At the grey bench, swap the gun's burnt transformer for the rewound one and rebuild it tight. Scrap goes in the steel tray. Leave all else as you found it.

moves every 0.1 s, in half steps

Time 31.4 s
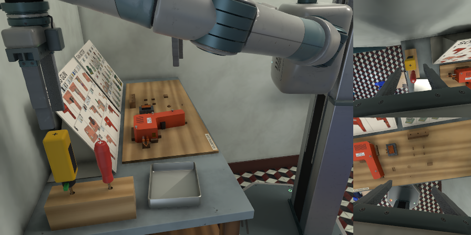C525 R505564532500600500513500599128e535497612 L443550371499600500484499599072e525508373

L542474592e521492479
L553500618500496500500
L560516633500496498500
L562528641502496498500
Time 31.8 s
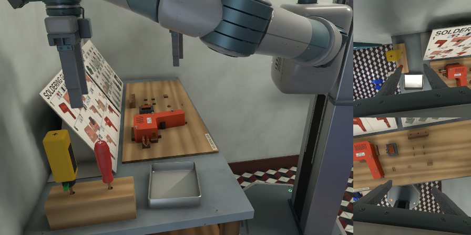C525 R505564532500600500513500599128e535497612 L451550391499600499481500598072e530508368

L560542639502496498486
L560554637502494498500
L558562633e488520507
L558564633502496498500e481516515
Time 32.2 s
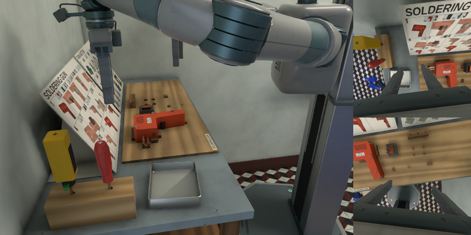C525 R505564532500600500513500599128e535497612 L461559414499600499479501598058e530511367

L558564633502496498500e475516523
L558564635504496498500e469516531
L558566635504494498500
L558566633
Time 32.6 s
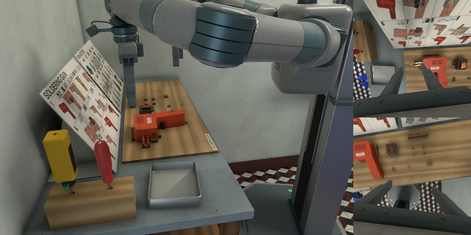C525 R505564532500600500513500599128e535497612 L470571438499600500476500597058e525514371

L558564633502496498500
L558564633502496498500
L558564633502494498500
L558566631e446522582
